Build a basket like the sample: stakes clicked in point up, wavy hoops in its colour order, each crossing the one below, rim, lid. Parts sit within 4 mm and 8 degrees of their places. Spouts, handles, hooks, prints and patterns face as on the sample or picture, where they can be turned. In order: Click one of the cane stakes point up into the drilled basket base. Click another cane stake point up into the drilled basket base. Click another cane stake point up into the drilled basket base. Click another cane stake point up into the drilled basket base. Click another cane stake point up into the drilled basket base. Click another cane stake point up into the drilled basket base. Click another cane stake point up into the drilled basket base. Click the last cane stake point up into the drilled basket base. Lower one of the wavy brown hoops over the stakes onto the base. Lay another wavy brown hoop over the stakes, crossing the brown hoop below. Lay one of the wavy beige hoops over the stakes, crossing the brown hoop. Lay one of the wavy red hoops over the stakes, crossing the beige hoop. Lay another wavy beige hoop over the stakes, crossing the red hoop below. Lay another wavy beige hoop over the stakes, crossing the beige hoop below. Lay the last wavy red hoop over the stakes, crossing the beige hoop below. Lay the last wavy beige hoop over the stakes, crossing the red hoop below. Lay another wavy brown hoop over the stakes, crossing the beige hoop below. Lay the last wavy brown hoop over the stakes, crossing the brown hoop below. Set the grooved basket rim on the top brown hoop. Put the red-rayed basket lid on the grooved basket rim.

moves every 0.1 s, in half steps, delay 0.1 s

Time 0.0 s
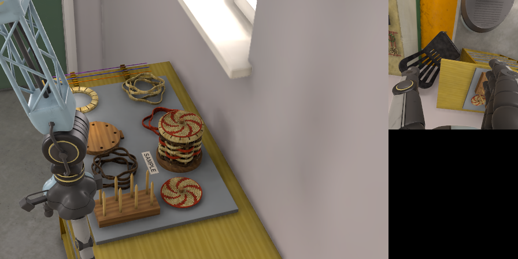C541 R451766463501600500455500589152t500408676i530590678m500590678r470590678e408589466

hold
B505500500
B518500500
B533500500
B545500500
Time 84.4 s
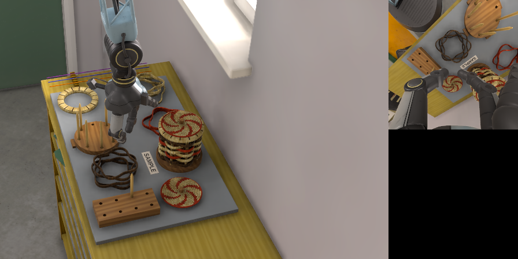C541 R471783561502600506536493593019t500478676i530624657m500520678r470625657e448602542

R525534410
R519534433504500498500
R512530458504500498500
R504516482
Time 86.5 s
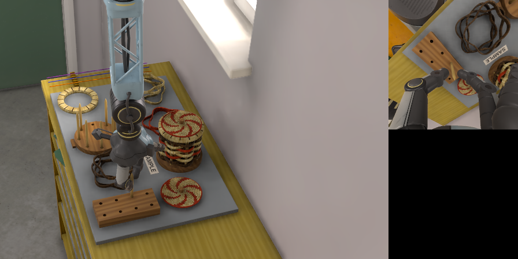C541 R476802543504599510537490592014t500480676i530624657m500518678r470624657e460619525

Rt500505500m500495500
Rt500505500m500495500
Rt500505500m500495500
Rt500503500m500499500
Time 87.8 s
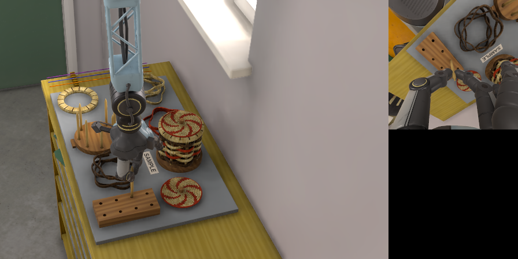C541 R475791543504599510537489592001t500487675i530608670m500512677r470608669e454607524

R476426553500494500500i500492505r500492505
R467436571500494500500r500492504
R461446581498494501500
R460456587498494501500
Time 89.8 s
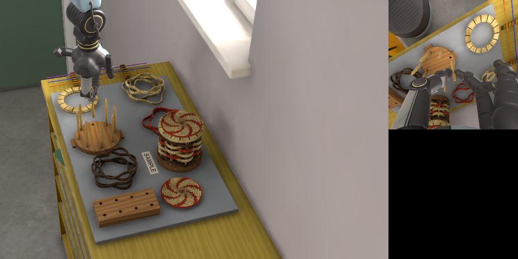C541 R441793621502599510517490598001t500487675i530599675m500512677r470595676e427612593

R499508498
hold
hold
hold
R500502500
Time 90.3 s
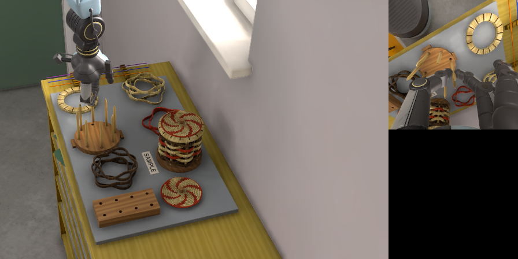C541 R440796621502599511517489598001t500487675i530599675m500512677r470595676e428613593

R498506501
R498510501
R498510501
R499510498
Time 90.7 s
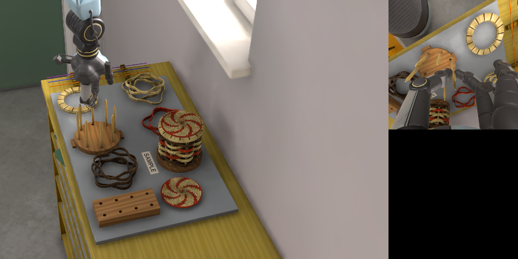C541 R440797621502599511517489598001t500487675i530599675m500512677r470595676e428615594

R499510498
R500510500
R500510500
R500512500498500501500
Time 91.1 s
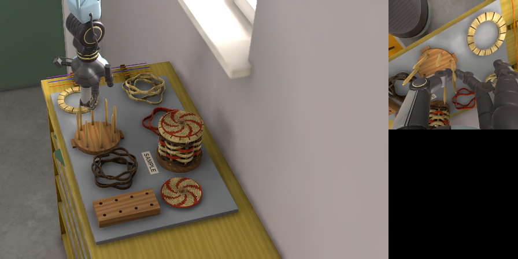C541 R440800621502599511517489598001t500487675i530599675m500512677r470595676e429617595

R500512500
R500512500
R500510500
R500500500
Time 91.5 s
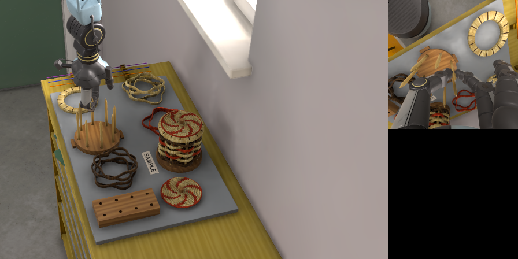C541 R440801621502599510517490598001t500488675i530599675m500512677r470595676e429619596

hold
hold
hold
hold
hold
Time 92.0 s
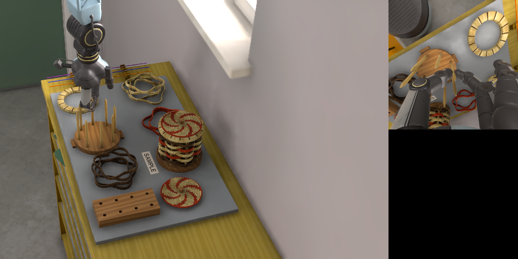C541 R440801621502599510517490598001t500488675i530599675m500512677r470595676e429619596

R499500498t500517492m500471485
R499498498t500508497m500486495
Rt500499500m500499500
Rm500501500
hold
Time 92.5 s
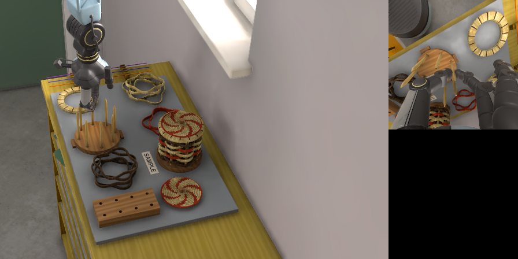C541 R440801621502599510517490598004t500485676i530599675m500513678r470595676e429618595

R500498500t500500499m500500499
R500486500496500500500t500499499m500501499
R501474502489500501500t500494500i500505497m500505500r500505498
R502460504483498502500t500492500i500514491m500507500r500517491
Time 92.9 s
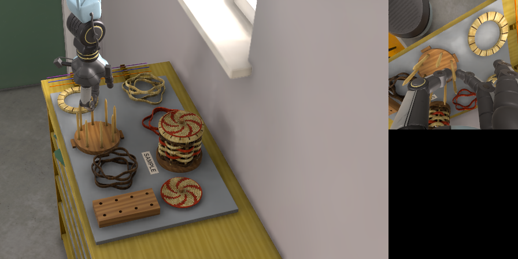C541 R440798621501600506517493598008t500484675i530600675m500515677r470596676e425616598

R502452508481498503500i500515490m500505501r500520489
R504458512483500502500t500497500i500515489r500518488
R503472514486502503500i500513490r500514490
R504488512t500500501i500510492r500509492
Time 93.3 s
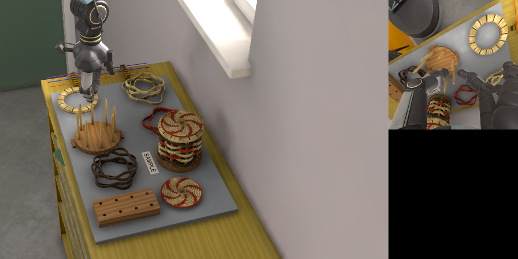C541 R441790623499600495517505598019t500478675i530618662m500521678r470618662e413611605

Rr500506495
hold
Ri500502499
R498500501
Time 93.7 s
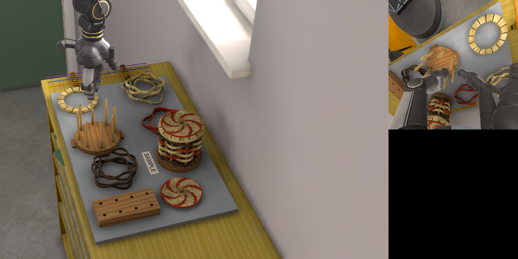C541 R441789623499600494517507598019t500478676i530624657m500521678r470624657e413611606

hold
hold
R501502511
R502506521497500499500
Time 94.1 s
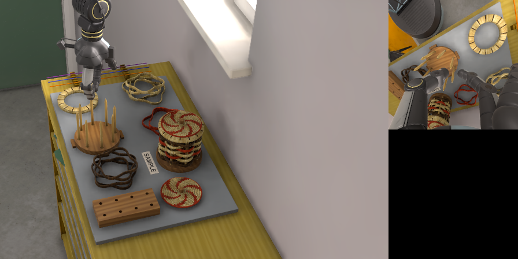C541 R441790624499600494517506598019t500478676i530625657m500521678r470624657e412611606

R501514520
R500518509
R503520501
R501522497
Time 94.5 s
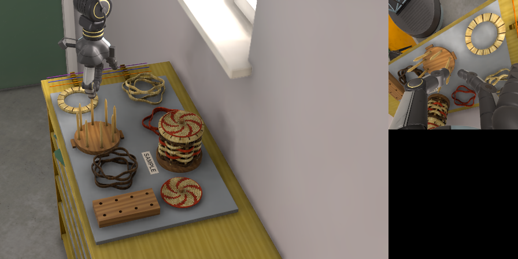C541 R441792627499600492517508598017t500480675i530625657m500521678r470624657e411614609

R499522498t500497501
Rt500495502
Rt500494503
Rt500493504
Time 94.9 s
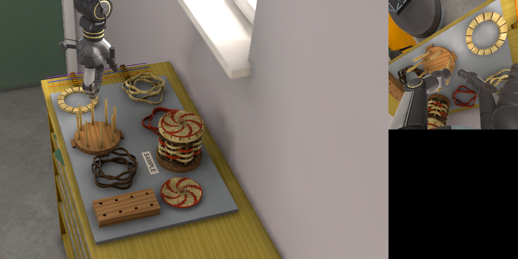C541 R441793627499600491517509598015t500482673i530625657m500521678r470624657e411615610

R498514501t500492504
R498500501t500492505
R499486498t500492505
R499474498t500495503
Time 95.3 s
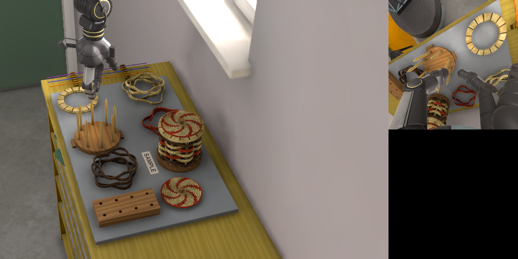C541 R441791627499600492517508598022t500475677i530625657m500521678r470624657e410614609

R501466497t500499500
R500476500t500504498
hold
hold
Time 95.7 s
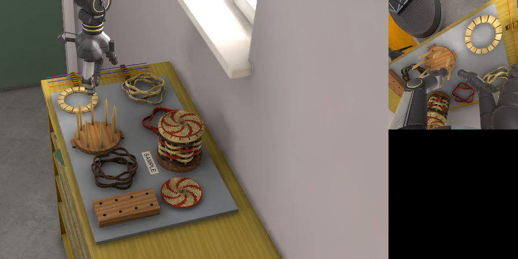C541 R441787627499600492517508598021t500476677i530625657m500521678r470624657e409610607

Rt500502499
hold
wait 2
Rt500490504m500510503
Rt500469507m500532506
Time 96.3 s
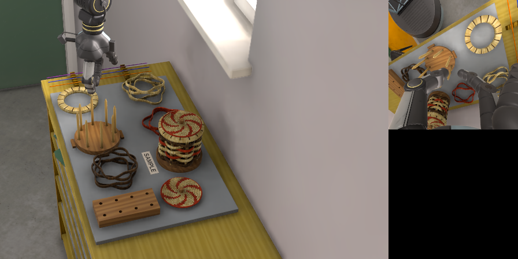C541 R441787627499600492517508598020t500477676i530625657m500521678r470624657e409610607

Rt500443503m500552503
Rt500441497m500553498
Rt500459494m500540494
hold
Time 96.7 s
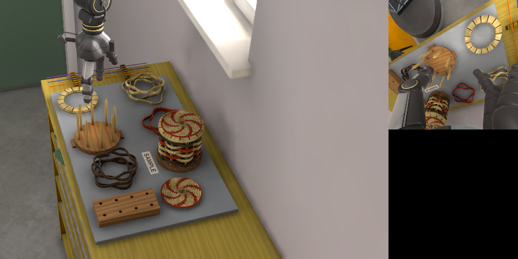C541 R441787627499600492517508598131t500422681i530625657m500576682r470624657e409610607

Rt500489496m500509497
Rt500493497
R500496500500498500500t500499498m500499499
R501484497501486502500t500505499m500495499
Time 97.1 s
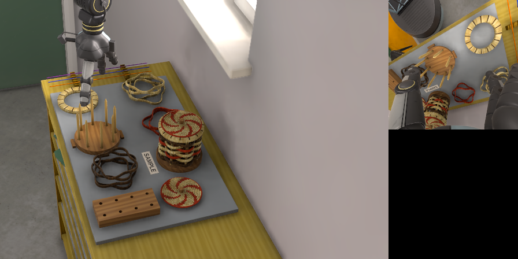C541 R441787627499600492517508598152t500407676i530625657m500590678r470624657e409609607

R501472497502474504500t500508500m500492500
R502462495503468505500t500509500m500491500
R503460492501464506500t500510500m500490500
R505458488500462504500t500509499m500490499
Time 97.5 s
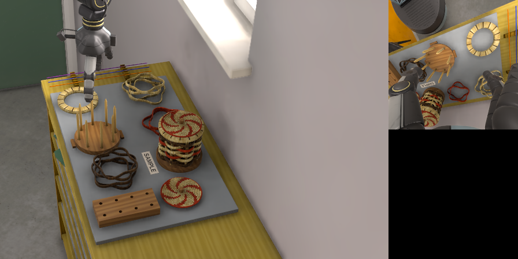C541 R441780626498600493498507600139t500417677i530625657m500580678r470624657e412603601

R506462486500464504500t500507499m500496499
R509466477501464506500t500505500m500496500
R511472469499464507500t500500501i500499501m500491501r500499501
R515480465498464505500t500496500i500499500m500498501r500500499e521484466
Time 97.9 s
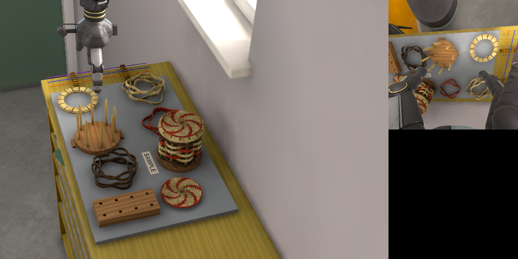C541 R443772622496600493469506595123t500425676i530625657m500572678r470624657e415597592

R513490464498464505500t500500499i500500499m500501500e523490470
R514500461498464505500t500502500i500501499m500501500r500501499e525498471
R514506459498464505500t500509501i500497503m500487501r500498502e528502472
R515510460498464505500t500502500i500501500m500501500r500501500e528508476
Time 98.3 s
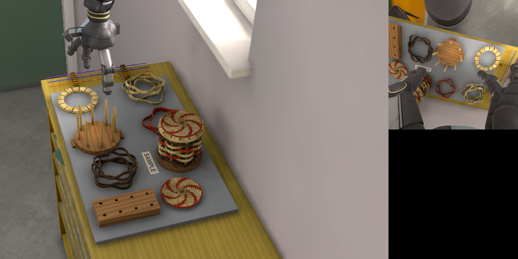C541 R446771614495599490444505583121t500425676i530625657m500569679r470624657e421596586

R514514463498464505500t500501499m500504499e526510482
R513518464497462504500t500499499r500501499
R512520467497462504500
R512522467496464505500
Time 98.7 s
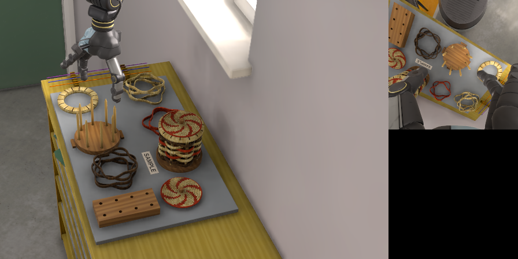C541 R449774606495599487423504564119t500427676i530625657m500570678r470624657e426598582

R512524467496464505500
R512526467496464502500
R510526468496464502500
R509526470496464502500
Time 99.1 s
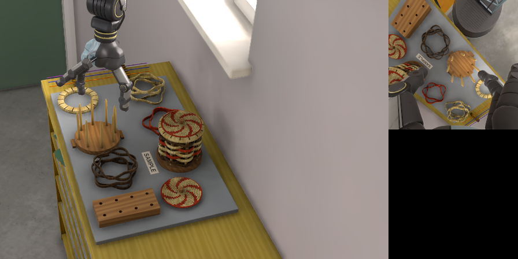C541 R451780599496598483408503540120t500427676i530625657m500570678r470625657e430603582

R512528471495464503500
R511530469495464503500
R510530472496464500500
R508530473496464500500
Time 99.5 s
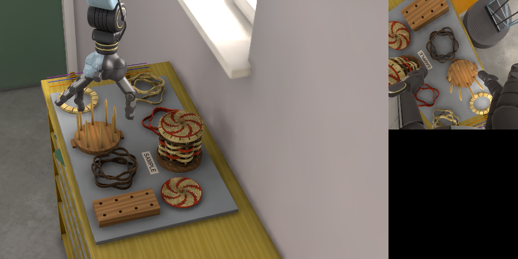C541 R454786592499598479401502513120t500427676i530625657m500570678r470625657e433608583

R507532474494462501500
R508532476494462501500
R508534476496464500500
R508534476495464498500
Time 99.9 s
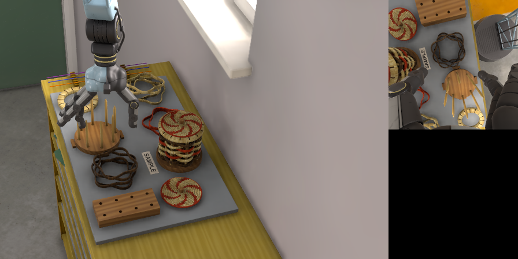C541 R455793587505597476401501485120t500427676i530625657m500570678r470625657e433614588

R506534477495464498500
R505536479495464498500
R504538482495464498500
R502536487496466497500
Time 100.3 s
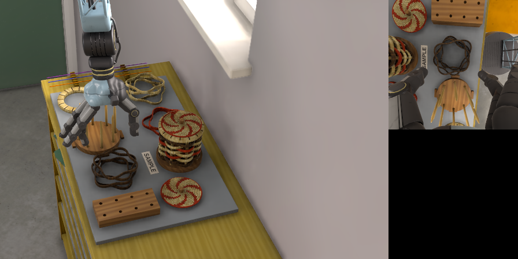C541 R457801582512596474409500458120t500427676i530625657m500571678r470625657e427622599

R501530493496472497500
R501516497497484499500
R500506500499494498500
hold
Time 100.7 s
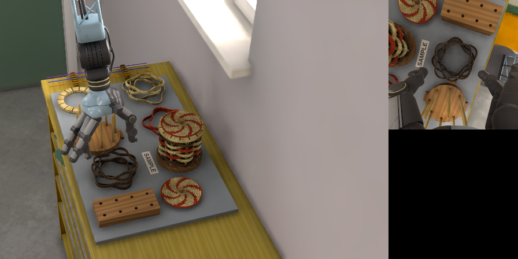C541 R457806581517595475418500443120t500427676i530625657m500571678r470625657e421628608

hold
hold
hold
R501500497
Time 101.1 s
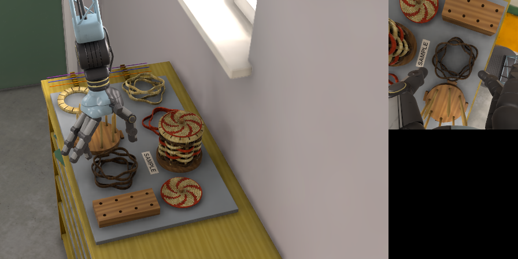C541 R457806581518595475418500443120t500427676i530625657m500571678r470625657e420628609

hold
R500502500
R500518500
R497534499500502500500
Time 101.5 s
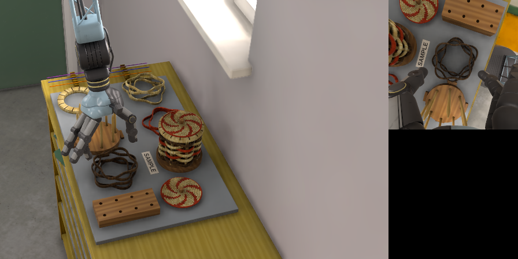C541 R457806581518595475418500443120t500427676i530625657m500571678r470625657e420629609

R497538499
R500532500
R499524498
R499518498
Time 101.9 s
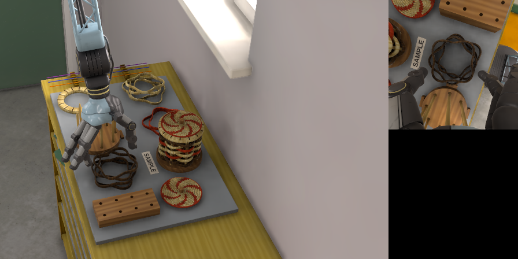C541 R457814581517595474417500444120t500427676i530625657m500571678r470625657e420637612

R500510500
hold
hold
hold
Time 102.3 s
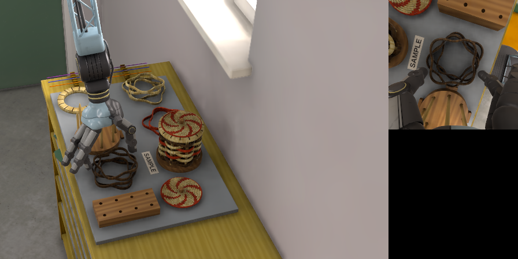C541 R457816581517595475417500444120t500427676i530625657m500571678r470625657e419638613

R500500500t500506500m500496500
R500502500t500508500m500494500
Rt500506500
Rt500502500m500494500
Rm500494500
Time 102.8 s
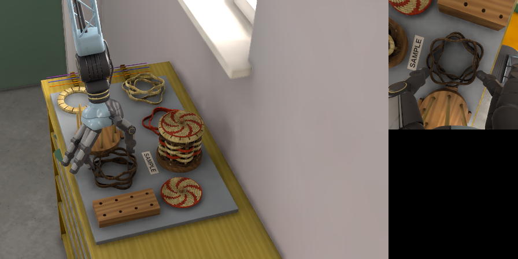C541 R457816581517595475417500444107t500434676i530625657m500564678r470625657e419639613

Rt500501500m500494500
Rt500503500m500494500
Ri500499501r500499501
Rt500506501i500496504m500489501r500494505
Rt500510501i500492507m500484500r500493506
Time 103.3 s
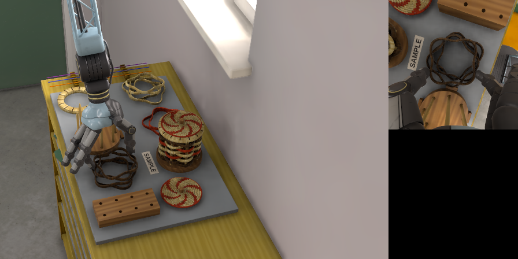C541 R457816581517595475417500444103t500434676i530624658m500560678r470623658e419639613

Ri500491507r500492506
Rt500513500i500492507m500483499r500492506
R500496500i500492506r500492506
R500480500500504500500i500492505r500492505
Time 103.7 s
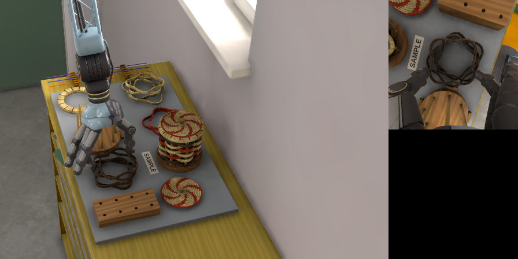C541 R457816581517595475417500444101t500435676i530614666m500560678r470613666e419638613

R500462500500510500500i500492505m500482500r500492505
R501446502500520500500t500511501i500493504r500492505e538436444
R498438505500530500500i500492505r500492505e546428428
R498434513501534502500i500493504r500492504e545426422
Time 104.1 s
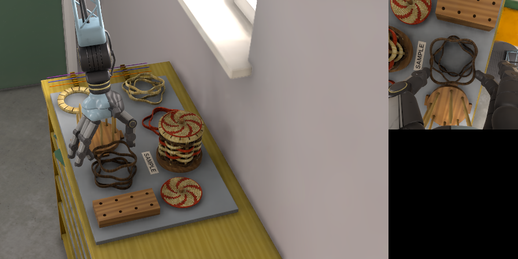C541 R457805581514595473410501456102t500434676i530604672m500559678r470603672e425626603

R498434517499536503500t500512500r500493504e535436430
R494438523498536501500r500494503e525444440
R492442531500534500500i500498501e517452450
R490448541501534502500e508462464
